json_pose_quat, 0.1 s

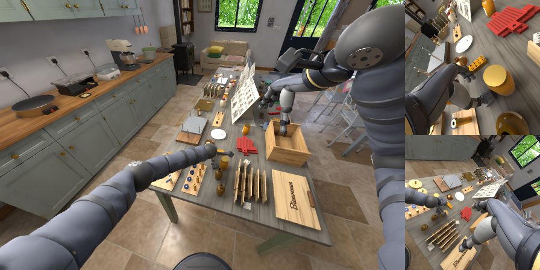R 459 -204 483, 0 0 -100, 99 14 0, 96, tips 15 -12 123, 21 106 124, 4 106 125, -13 107 122, -28 104 102. L 636 -64 38, 0 0 -100, -99 16 0, 51, tips 17 -13 125, 24 -80 125, 6 -80 125, -10 -41 66, -21 -39 59. Base. Head 0 43. Camera 133 0 710, 73 0 -68, 0 -100 0
{"right": {"position": [0.459, -0.204, 0.483], "rotation": [0.001, -0.656, -0.755, 0.000], "gripper": 0.096, "thumb": [0.015, -0.012, 0.123], "index": [0.021, 0.106, 0.124], "middle": [0.004, 0.106, 0.125], "ring": [-0.013, 0.107, 0.122], "little": [-0.028, 0.104, 0.102]}, "left": {"position": [0.636, -0.064, 0.038], "rotation": [0.003, 0.647, -0.762, 0.000], "gripper": 0.051, "thumb": [0.017, -0.013, 0.125], "index": [0.024, -0.080, 0.125], "middle": [0.006, -0.080, 0.125], "ring": [-0.010, -0.041, 0.066], "little": [-0.021, -0.039, 0.059]}, "base": [0.000, 0.000, 0.000], "head": [0.000, 0.751]}

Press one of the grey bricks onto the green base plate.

{"left": {"position": [0.637, -0.063, 0.054], "rotation": [0.001, 0.648, -0.761, 0.002], "thumb": [0.016, -0.014, 0.125], "index": [0.024, -0.079, 0.125]}, "head": [0.002, 0.751]}
